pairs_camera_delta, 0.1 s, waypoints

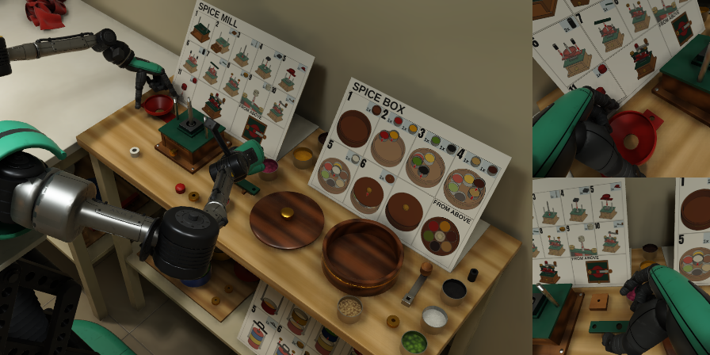R -75 -53 1576, -39 10 92, 82 -41 39, 39, tips 15 10 124, 15 84 125, 6 43 74, -10 40 66, -22 39 59. L -311 -223 1852, 16 90 41, -92 29 -27, 70, tips 15 12 123, 15 -103 125, 6 -43 75, -10 -40 66, -22 -39 59. Base. Camera 1231, 0 -69 -72

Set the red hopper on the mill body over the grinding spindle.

R: position x=+0 y=+0 z=+0 grip=-1 thumb thumb_x=+0 thumb_y=+0 thumb_z=+0 middle middle_x=+0 middle_y=+0 middle_z=+0 ring ring_x=+0 ring_y=+0 ring_z=+0 little little_x=+0 little_y=+0 little_z=+0 | L: position x=+1 y=+7 z=+3 rotation rx=+0.1 ry=+0.0 rz=+0.0 grip=-1 thumb thumb_x=+0 thumb_y=+0 thumb_z=+0 index index_x=+0 index_y=-2 index_z=-1 middle middle_x=+0 middle_y=+0 middle_z=+1 ring ring_x=+0 ring_y=+0 ring_z=+0 little little_x=+0 little_y=+0 little_z=-1 | base forward=+0 left=+0 turn_left=+0.0
